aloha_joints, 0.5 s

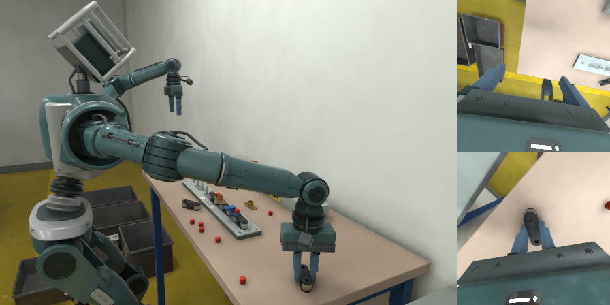R joints 97 74 -116 61 -78 74 -77, 430 -614 867, 1 0 -100, -88 47 0, 23. L joints 128 64 -104 96 109 -108 32, 421 365 1130, 0 0 -100, 0 -100 0, 110. Torso joints 372. Base. Camera 3 -1126 1316, 41 88 -25, 91 -42 0
[2.236, 1.124, -1.821, 1.672, 1.894, -1.891, 0.567, 1.00, 1.701, 1.289, -2.029, 1.066, -1.368, 1.294, -1.337, 0.21, 0.372, 0.000, 0.000, 0.000]

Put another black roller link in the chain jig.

[2.237, 1.123, -1.820, 1.671, 1.894, -1.893, 0.566, 1.00, 1.879, 1.334, -2.052, 1.211, -1.436, 1.421, -1.255, 0.00, 0.372, 0.000, 0.000, 0.000]
